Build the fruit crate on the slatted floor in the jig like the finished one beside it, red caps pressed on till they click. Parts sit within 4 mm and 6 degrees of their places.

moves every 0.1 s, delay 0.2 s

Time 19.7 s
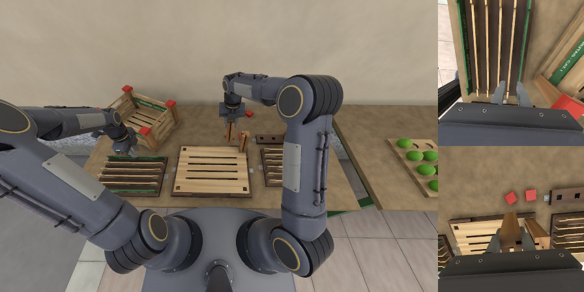C556 R512648375500600500600500498036e543556311 L403661345500600500502500600024e410549287

R445500490
R444500490
R444500490
R446500490
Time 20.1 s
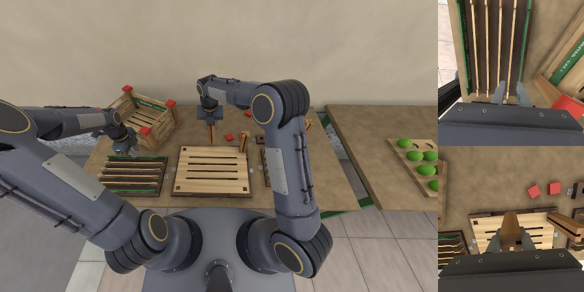C556 R489648371500600500600500498036e530559312 L403661345500600500502500600024e410549287

R448500490
R455502492
R465505493
R477508495
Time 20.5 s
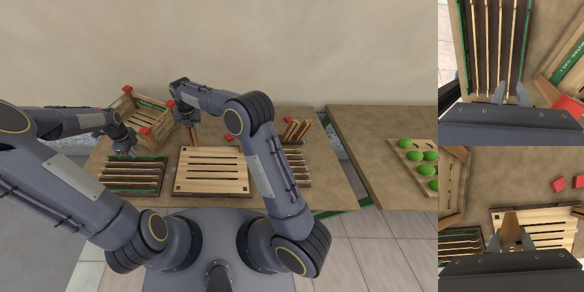C556 R465648368500600499600500498036e515567311 L403661345500600500502500600024e410549287

R487509497
R495508499
R499506499
hold
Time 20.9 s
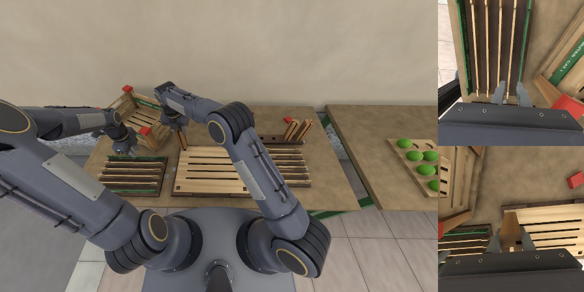C556 R454652366500600500600500498036e508574312 L403661345500600500502500600024e411549287

hold
hold
hold
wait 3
R501500499
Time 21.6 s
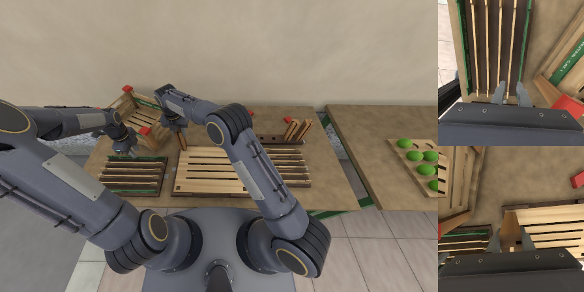C556 R453654366500600500600500498036e507575312 L403661345500600500502500600024e410549287

R500502499500500499500
R500503499
R500504499
R501505499
R502505499
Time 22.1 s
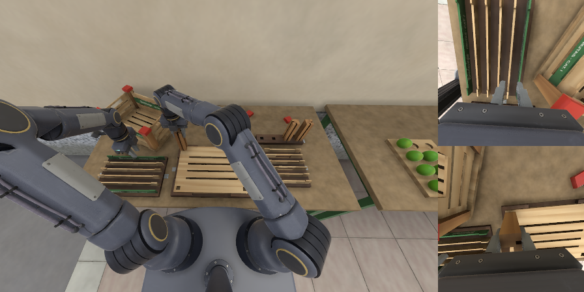C556 R453655366501600499600499498036e506576312 L403661345500600500502500600024e411549287

R502504499
R501505499
R501505499
R501504499
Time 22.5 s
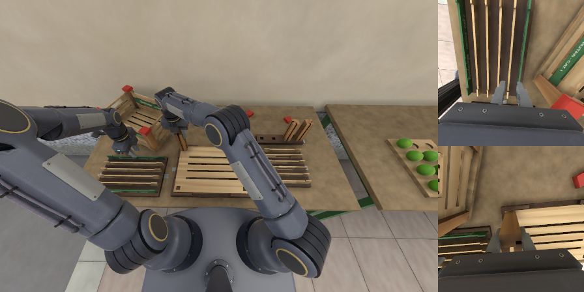C556 R453657366501600500600499498036e506577312 L403661345500600500502500600024e410549287

R501502499
R501501499
hold
hold
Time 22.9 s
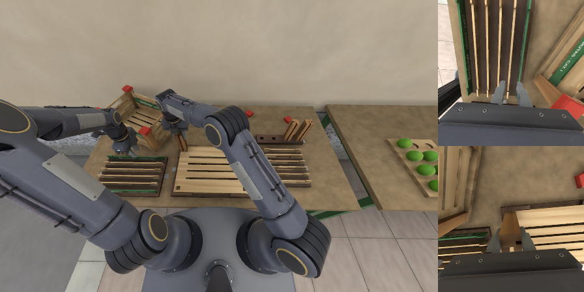C556 R453659366501600500600499498036e506578313 L403660345500600500502500600024e410549287

R501500499500500500516
hold
hold
hold
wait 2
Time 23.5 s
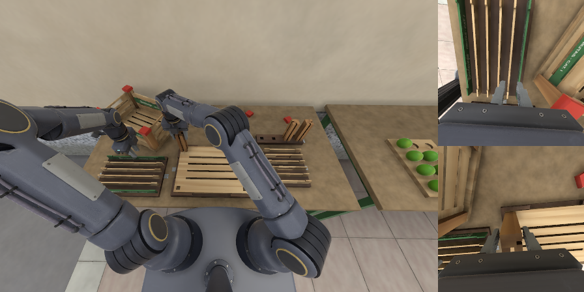C556 R453659366501600499600499498052e506578313 L403661345500600500502500600024e410549287

R501495499
R501488499
R502477499
R505465499500499500500
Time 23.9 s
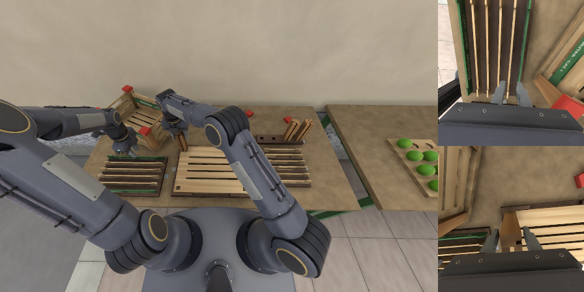C556 R453658366501600499600499498052e506578313 L403661345500600500502500600024e410549287

R514462501500496500500
R526467502500492500500
R539478504500488500500
R548485506500485500500
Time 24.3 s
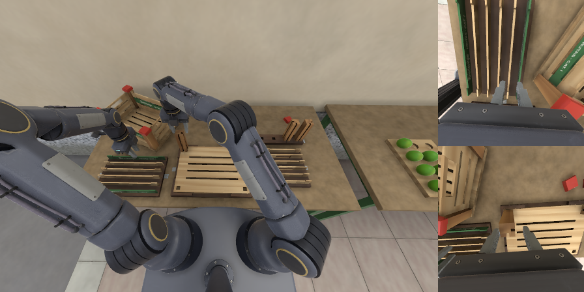C556 R457645367501600500600499502052e509572311 L403661345500600500502500600024e411549287

R553489506500484500500
R554491506500484500500
R555493506500484500500
R555496506500483500500
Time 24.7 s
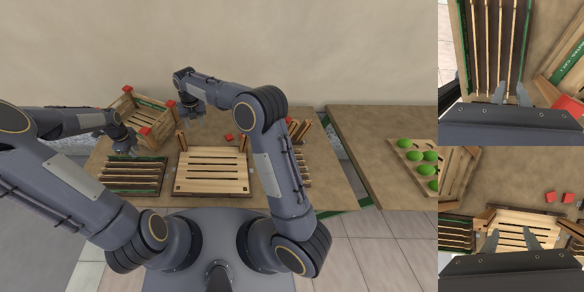C556 R477639369501600500597499523052e522562310 L403661345500600500502500600024e410549287

R555498506500483500500
R554498506500484500500
R555499507500484500500
R555499507500484500500
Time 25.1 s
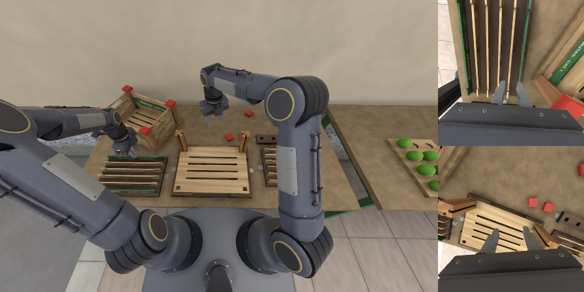C556 R499638372500600500589500546052e538555310 L403661345500600500502500600024e410549287

R556499507500483500500
R555499506500483500500
R554500506500484500500
R553499506500484500500
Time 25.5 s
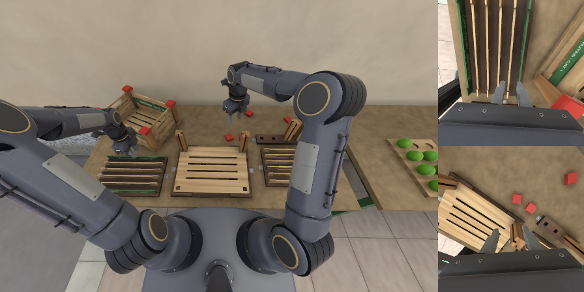C556 R522638375500600500575500566052e553553308 L403661345500600500502500600024e410549287

R555499506500483500500
R555499506500483500500
R555500507500484500500
R554500507500484500500
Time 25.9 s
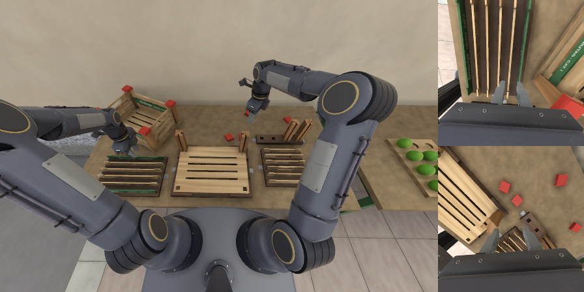C556 R545638378500600500557500582052e565553307 L403660345500600500502500600024e410549287

R554501506500483500500
R554502506500483500500
R554505506501483500500
R554507507501483500500
